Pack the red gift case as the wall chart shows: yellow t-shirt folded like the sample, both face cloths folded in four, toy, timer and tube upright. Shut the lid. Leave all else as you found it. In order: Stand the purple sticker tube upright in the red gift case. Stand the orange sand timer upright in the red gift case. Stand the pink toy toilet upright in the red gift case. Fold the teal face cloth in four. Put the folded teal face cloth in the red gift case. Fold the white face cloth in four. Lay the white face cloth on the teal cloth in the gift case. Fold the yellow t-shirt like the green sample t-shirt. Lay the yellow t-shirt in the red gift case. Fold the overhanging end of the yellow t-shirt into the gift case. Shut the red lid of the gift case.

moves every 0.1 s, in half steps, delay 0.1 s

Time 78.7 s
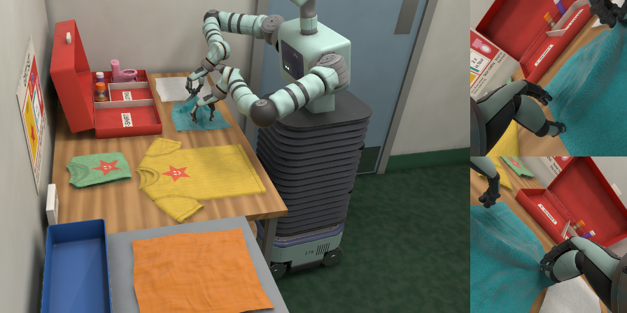C533 R473705684500600500404500472000t513537602i519546605m503547604e487650765 L484713643501600500598500521055t513494604i518427606m503427605e537669579

L501514504501504501500
L503514503
L503512500
L501510499
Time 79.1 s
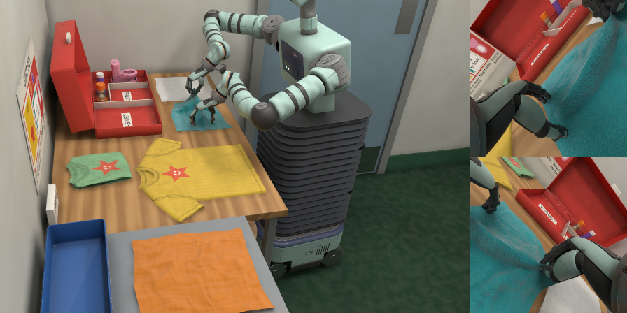C533 R473705684500600500404500472000t513537602i519546605m503547604e487650765 L484717643500600500598500520059t513497604i518425606m503425605e538671579

L501508499
L503506500
L503504500
L503502500
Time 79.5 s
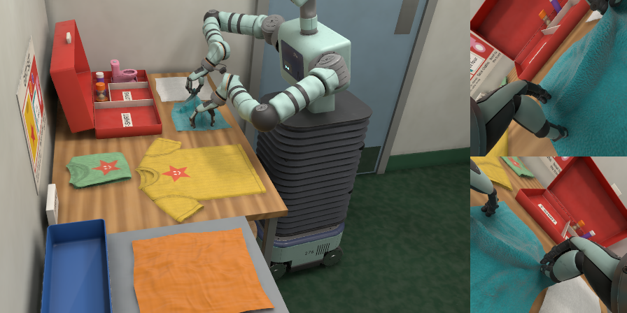C533 R473705684500600500404500472000t513537602i519546605m503547604e487650765 L484719643500600500598500520059t513497604i518425606m503425605e538672579

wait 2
Lt500497500
Lt500492500i500503500m500502500
Lt500496500i500504500m500504500
Li500504500m500505500
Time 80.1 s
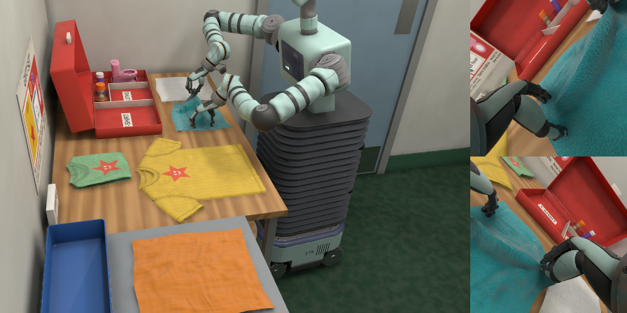C533 R473705684500600500404500472000t513537602i519546605m503547604e487650765 L484719643500600500598500520055t513493604i518426606m503425605e538672579

Lt500495500m500503500
Lt501489499i500505500m500504500
Lt501484499i500508500m500505500
Lt501489499
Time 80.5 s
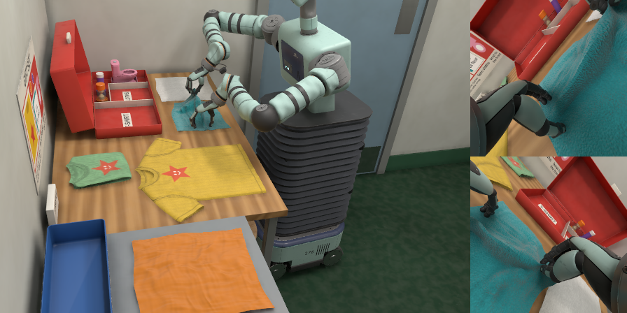C533 R473705684500600500404500472000t513537602i519546605m503547604e487650765 L484719643500600500598500520045t513486604i518430605m503428605e538672579

Lt500493499i500507499m500505500
Lm500505500
Lt499499500
Lt499504501i500501500m500502500
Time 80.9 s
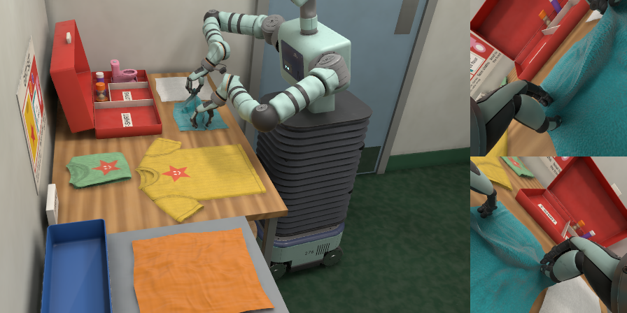C533 R473705684500600500404500472000t513537602i519546605m503547604e487650765 L484719643500600500598500520030t513477603i518436605m503433605e538672579

Lt499507502i500500501m500502501
Lt500507501m500502501
Lt500502501i500502501m500504501
Lt500496500i500502500m500501500
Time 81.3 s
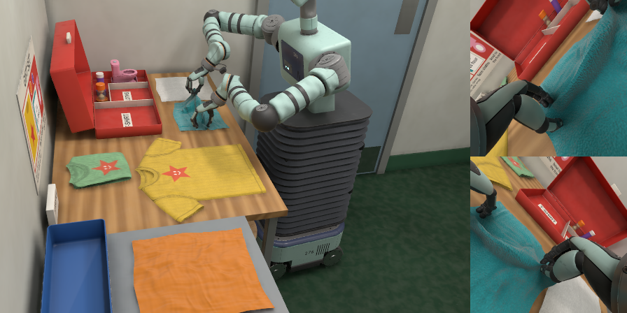C533 R473705684500600500404500472000t513537602i519546605m503547604e487650765 L484719643500600500598500520034t513483604i518438606m503436605e538672579

Lt501489498i500506499m500502499
Lt501485497i500509498m500504499
Lt501487497
Lt500491498i500506499m500504500
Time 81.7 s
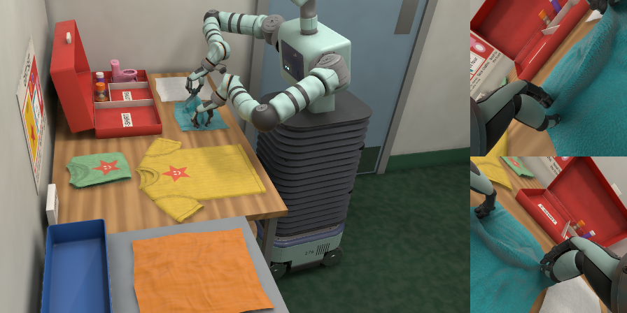C533 R473705684500600500404500472000t513537602i519546605m503547604e487650765 L484719643500600500598500520015t514470602i518445604m503439604e538672579

Lt500495499i500504499m500504500
Lt500496499i500504499
Lt500496499i500504499m500503500
Lt500496499i499504500m500503500
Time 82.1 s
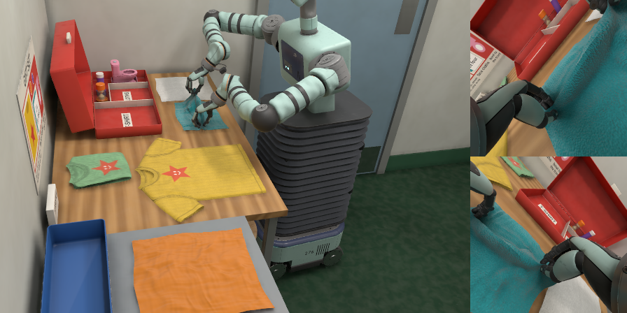C533 R473705684500600500404500472000t513537602i519546605m503547604e487650765 L484719643500600500598500520006t514465601i518449603m503443604e538672579

hold
Lt500496499i500503500m500503500
Li500504499
Lt500495499m500503500
Li500504499
hold
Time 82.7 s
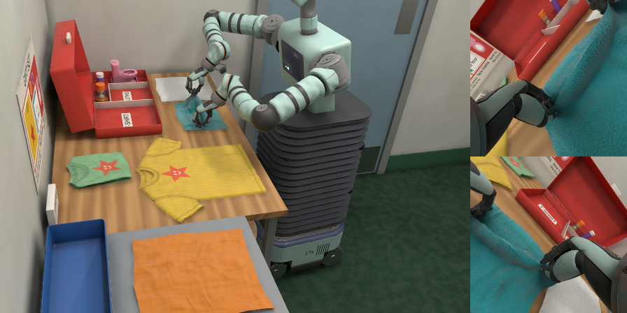C533 R473705684500600500404500472000t513537602i519546605m503547604e487650765 L484719643500600501598500520002t514464602i518451604m503448604e538672579

L501500499t500494498i500505499m500502499
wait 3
Lm500502500
hold
L501498499i500505498
L501494499t500493498m500502499
L503488500i500506498
L504480499
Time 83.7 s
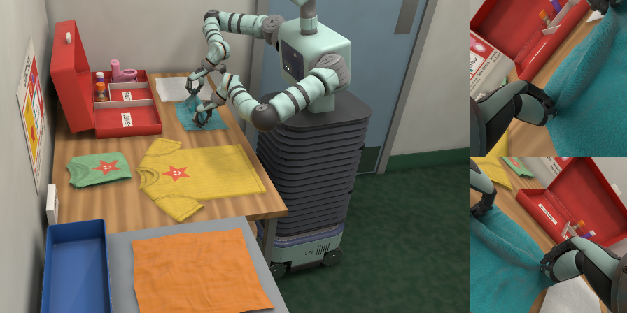C533 R473705684500600500404500472000t513537602i519546605m503547604e487650765 L484718643500600501598500520001t514463602i518451604m503449604e538672579

R503494500 L504474499m500502499
L503468497t500493497
L504460496499498501500
R503494500 L506454494500496500500i499507498
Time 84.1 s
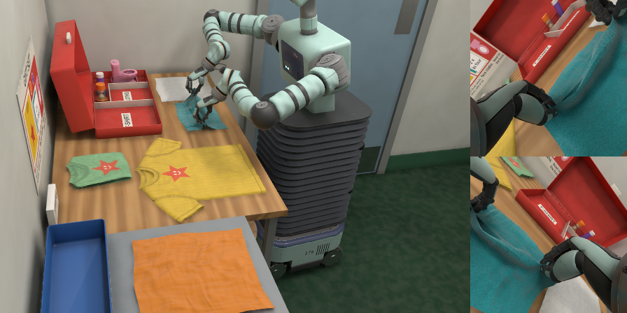C533 R473704684500600500404500472000t513537602i519546605m503547604e487650765 L484711643500600500598500520001t514463602i518451604m503449604e537668578

R503492500 L506452491500496500500
R503488500 L504452493500496500500
R501478499 L504452496
R501468499 L506454497500498500500
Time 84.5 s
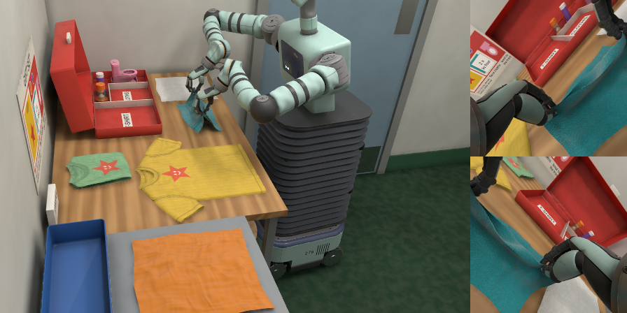C533 R473702684500600500404500472000t513537602i519546605m503547604e487648765 L485701641500600501597500523001t513463602i517451605m503449604e536662577

R504460499 L503454497
R504454499 L503454497
R503450500 L504456499499498499500
R503454500 L504462499
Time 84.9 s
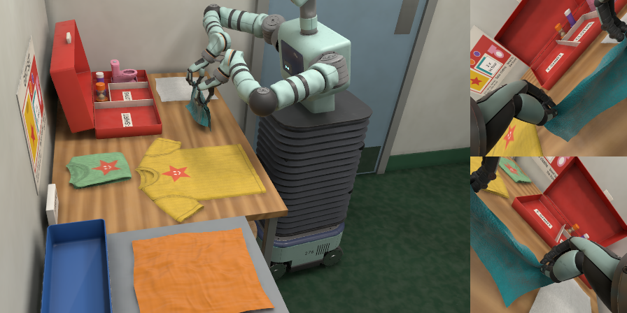C533 R473693684500600500404500472000t513537602i519546605m503547604e487642765 L485692641500600500597500524001t513463602i517451605m503449604e535654576

R503466500 L503474500
R501480499 L503484500
R501490499
L501496499
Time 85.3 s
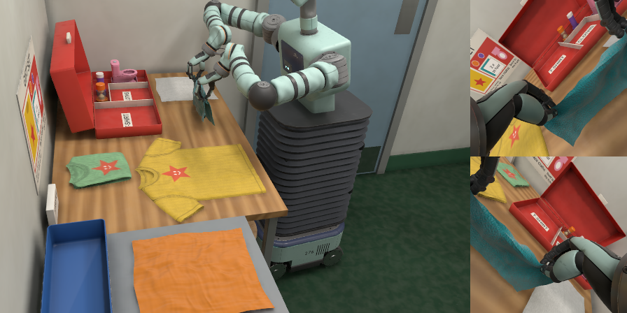C533 R473688684500600500404500472000t513537602i519546605m503547604e487640765 L485688641500600500597500524001t513463602i517451605m503449604e534651576

hold
hold
hold
hold
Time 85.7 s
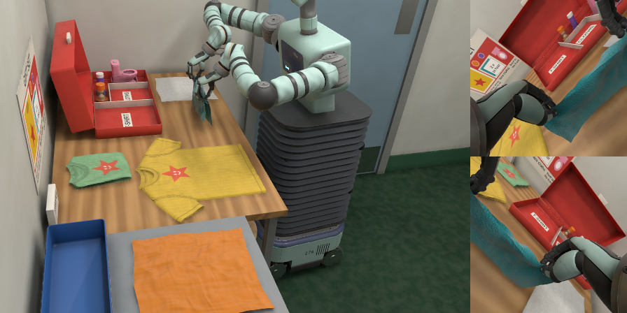C533 R473688684500600500404500472000t513537602i519546605m503547604e487640766 L485688641500600500597500524001t513463602i517451605m503449604e534651576

hold
hold
hold
hold
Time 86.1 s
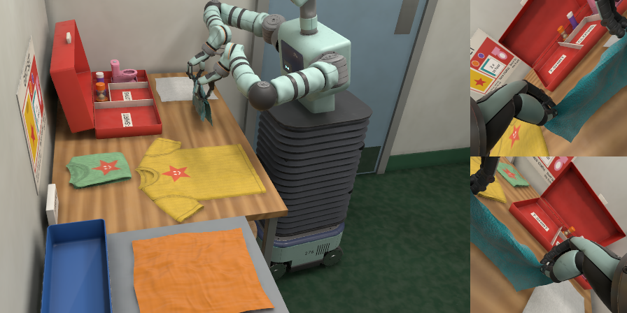C533 R473688684500600500404500472000t513537602i519546605m503547604e487640766 L485688641500600500597500524001t513463602i517451605m503449604e534651576

hold
hold
hold
hold
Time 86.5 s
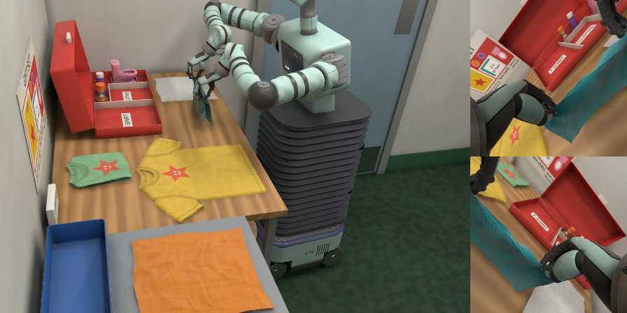C533 R473688684500600500404500472000t513537602i519546605m503547604e487640766 L485688641500600500597500524001t513463602i517451605m503449604e534651576

hold
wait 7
R499502499 L501502499501498501500
R494508497 L497508497
R490516496 L490518493500496500500
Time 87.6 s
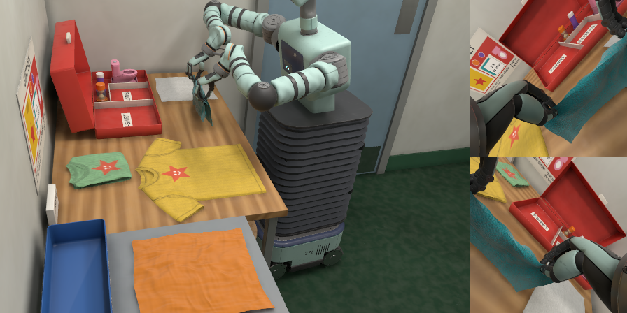C533 R472690684500600500404500472000t513537602i519546605m503547604e487641765 L485690641500600500597500525001t513463602i517451605m503449604e534653576

R484524493 L484524490500494500500
R480528492500500497500 L482528490500496497500
R477528492501500496500 L479530490501500496500
R476528493501500496500 L477528492501500496500
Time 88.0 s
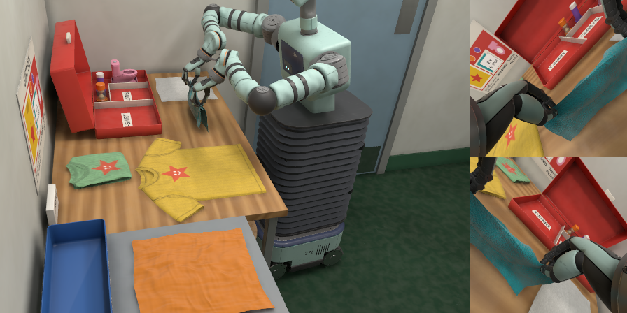C533 R467696683502600501404502472000t513537602i519546605m503547604e486645764 L480696639502600501596498528001t513463602i517451605m503449604e535657577

R477528492501500496500t502513494 L476526493501500496500
R474526492501500496500 L474526492501500496500
R474526492501500496500 L474528492501500496500
R474526492501500496500 L474528492501500496500
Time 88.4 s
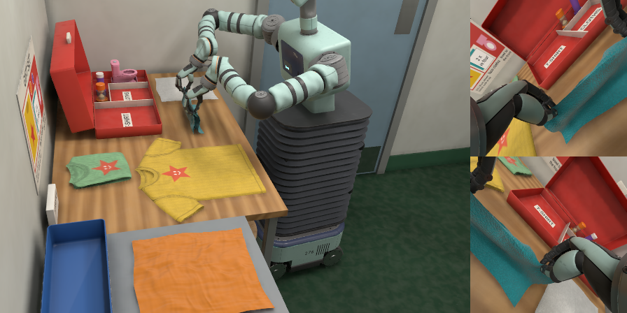C533 R461703681506600502404506472000t513537602i519546605m503547604e485650762 L474703637506600501596494528001t513463602i517451605m503449604e534662579

R474528492501500493500 L474526492503500494500
R474528492501500493500 L476526490503500494500
R474526492501500493500 L476528490503500494500
R474526492503500494500 L474526492503500494500
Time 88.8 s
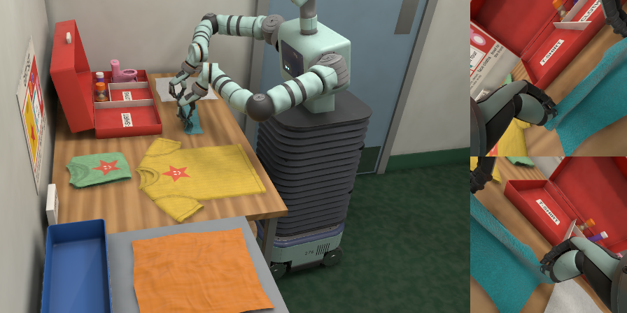C533 R456709679511599503405512472000t513538602i519546605m503547604e484653759 L469709635511599503595489528001t513463602i517451605m503449604e534664581

R473524490503500494500 L473524490503500494500
R473522490501500496500 L473522490503500494500
R474518492500500497500 L474518492501500496500
R480512494500500497500 L482512493
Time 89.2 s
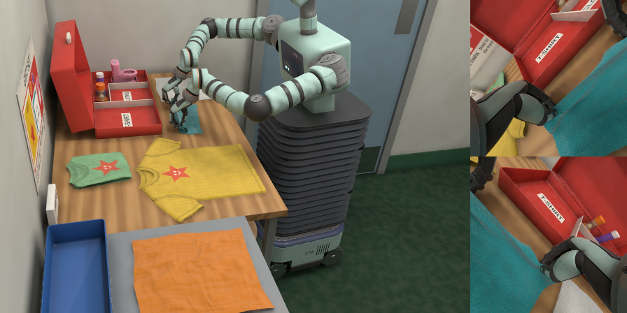C533 R449716677516599505405517473000t513538602i519546605m503547604e483657754 L461716633516599505595483527001t513463602i517451605m503449604e532667586

R487506496 L490506496
L497500497
hold
hold
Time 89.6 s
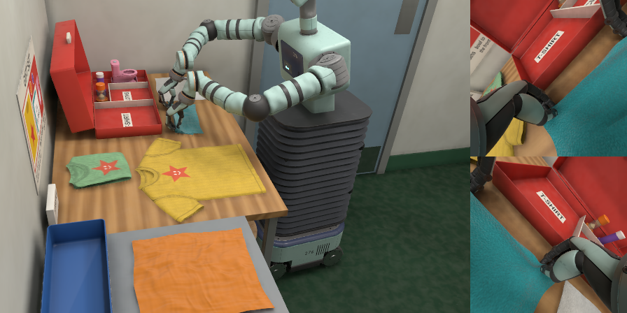C533 R447717677517598505405518473000t513538602i519546605m503547604e483658753 L460717633516599505595483527001t513463602i517451605m503449604e532668587

hold
Rt502513495 Lm500502500
Rt501506498i498494498m501501500 Lt500498499i500503499m501500500
Rt500493501i499504500m500506501 Lt500508501i500496500m500496501
Rt500484502i499510500m500510501 Lt499515502i500492501m500494501
Rt501483502i500511500m500509501 Lt499516502i500491501m500494501
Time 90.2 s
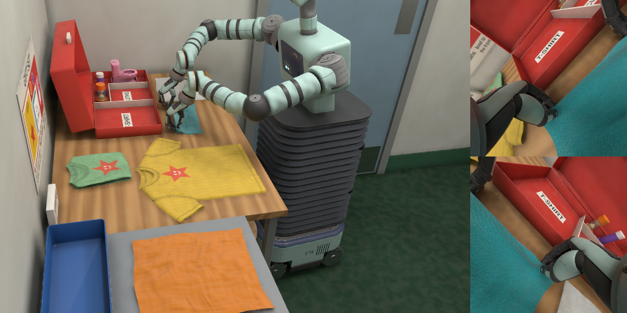C533 R447717677517598505405518473006t513533603i518550605m503552604e483658753 L460717633516599505595483527010t513469603i517448605m504446605e532668587

Lt499510501
Rt500495501i500503501 Lt500504500i500498500
hold
hold
hold
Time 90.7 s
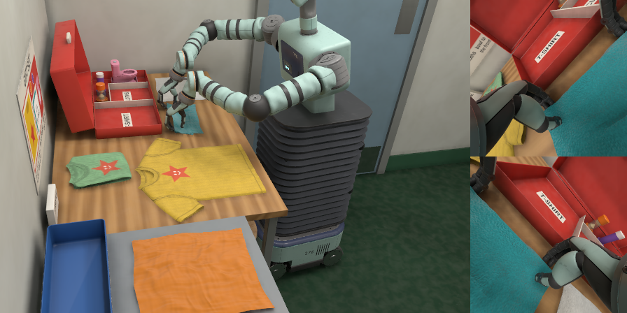C533 R447717677517598505405517473024t513521605i518558606m504558605e483658753 L460717633516599505595483527024t513479604i518443605m504442605e532668587

hold
R501490499 L503494500
R501484499t500499499i500501499m500501500 L503492500t500501500i500499500
R501474499500500503500 L503488500
R501466499499500504500t500498500m500501500 L503484500m500499500
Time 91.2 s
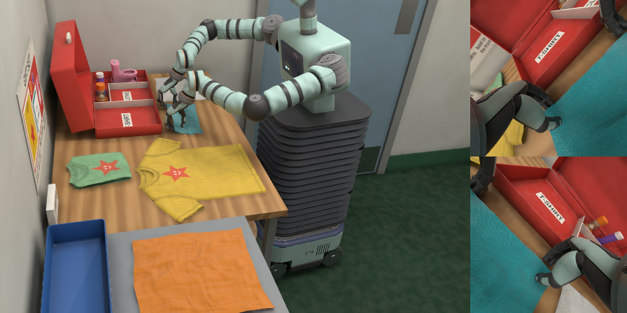C533 R447715677517599505405517473025t513521604i518558605m504558605e482657753 L460716633516599505595483527024t513479604i518442605m504442605e531667587

R501466499499498504500i500502500m500501500 L501482499500500503500
R503468500499494504500t500497500i500503500m500503500 L501480499t500501500i500499500
R506472500497482506500t500498500 L501480499499500501500m500499500
R510476499496470507500t500497500i500503500m500503500 L501480499499500501500
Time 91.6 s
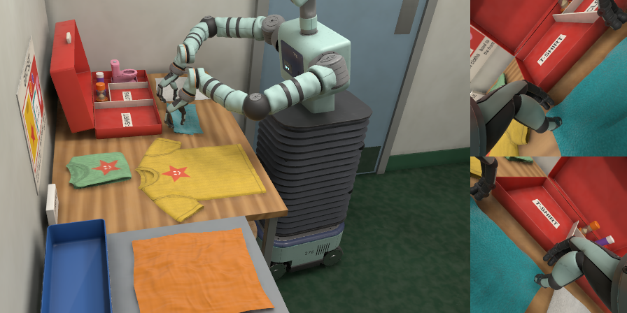C533 R447708677513599504406513469029t513518604i518560605m504560605e483654755 L459713633515599505595484527026t512480604i518441605m504441605e531665587

R516478499496466507500m500502500 L501480499500500503500
R520478497496466504500t500497500i500503500m500503500 L503482500500500503500t500502501i500498500m500498500
R523480497496466504500t500497500 L503482497500500503500
R524482496497464506500i500502500m500502500 L503482497499502504500t500503500i500497500m500497500
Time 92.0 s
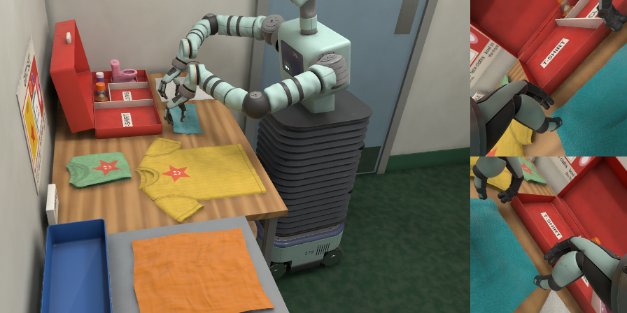C533 R449704676507600503417508445035t513516604i518563605m503563605e485653761 L459709633513599504595486527028t512481605i518440605m504440605e531664586

R524484493496464507500t500497500i500503500m500503500 L506482494499504504500
R523486491494466506500 L507480490499506504500
R521490490496466504500t500497500i500503500m500503500 L511480486500506503500t500502500i500498500m500498500
R520494489496464504500 L514482483500504503500t500502500
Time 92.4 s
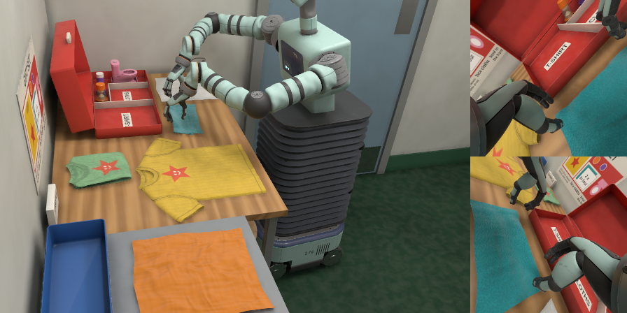C533 R454702675502600501434502425041t512513604i518566605m503567605e487653764 L460706631510599503596489524033t512483604i518438605m504438605e533663582

R517494486497464503500t500497500i500503500m500503500 L513482479499504504500t501503500i500497500m500497500
R514496486499464501500m500502500 L515482476499506504500i500498500m500498500
R514498486500464500500t500497500i500503500m500502500 L518482473500506503500t500503500i500497500m500497500
R514498486500464500500m500502500 L521482470500504503500
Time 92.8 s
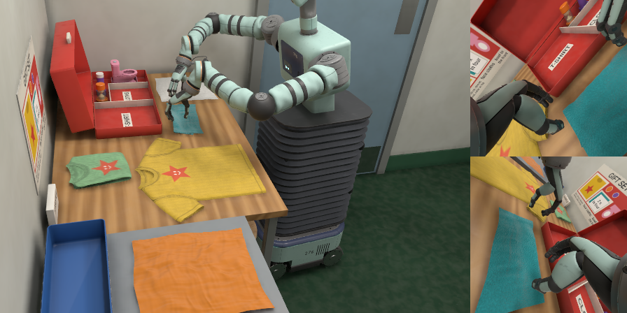C533 R457701672500600500458500409047t512510604i518569605m503569605e486654764 L463702626507600502598492520038t513486604i518435606m504435606e536662576

R514496486500464500500t500497500i500502500m500502500 L522482469499504504500t500503500i500497500m500497500
R514496486500464500500m500502500 L522482466499506504500
R514496486500464500500t500497500i500502500m500502500 L525482463500506503500t500504500i500497500m500497500
R514498483500464500500i500502500m500502500 L527482462500504503500t500502500i500498500m500498500
